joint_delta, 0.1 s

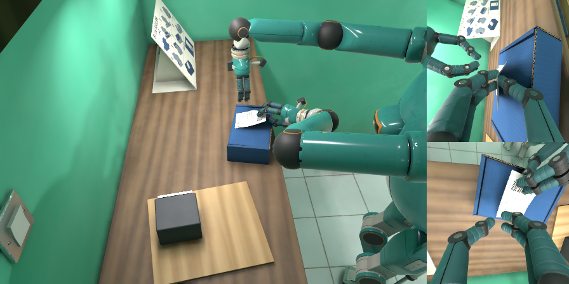R joints 99 29 -51 45 79 -102 -83, 622 -90 153, -6 10 -99, -48 87 12, 10, tips 0 -14 145, 12 14 147, -12 13 147. L joints 97 31 -98 113 0 -83 124, 537 -65 113, 91 -28 -30, -35 -14 -93, 0, tips 0 7 144, 12 -5 145, -12 -4 147. Torso joints 452. Base. Camera 284 902 907, 31 -67 -68, -93 -37 -6

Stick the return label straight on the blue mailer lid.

R516432466439468513551501t500500500i500500500m500500500 L501527548500633581494500t500482490i500517491m500516491 B500500500
